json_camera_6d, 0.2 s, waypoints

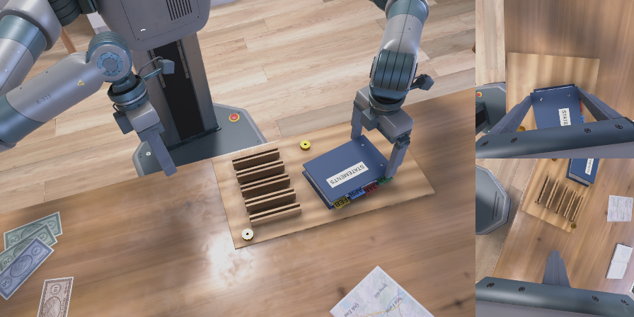R -142 20 852, 29 75 60, 42 46 -78, 0. L 321 -14 975, 12 58 81, 45 69 -56, 119. Base. Camera 868, -11 -58 -81
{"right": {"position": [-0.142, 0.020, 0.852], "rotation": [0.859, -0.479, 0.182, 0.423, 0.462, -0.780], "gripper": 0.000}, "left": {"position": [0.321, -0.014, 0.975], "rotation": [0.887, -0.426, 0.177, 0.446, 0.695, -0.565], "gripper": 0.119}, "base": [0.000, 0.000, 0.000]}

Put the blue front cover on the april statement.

{"right": {"position": [-0.142, 0.020, 0.853], "rotation": [0.859, -0.481, 0.174, 0.422, 0.474, -0.773], "gripper": 0.000}, "left": {"position": [0.321, -0.011, 0.979], "rotation": [0.891, -0.423, 0.167, 0.437, 0.695, -0.571], "gripper": 0.109}, "base": [0.000, 0.000, 0.000]}
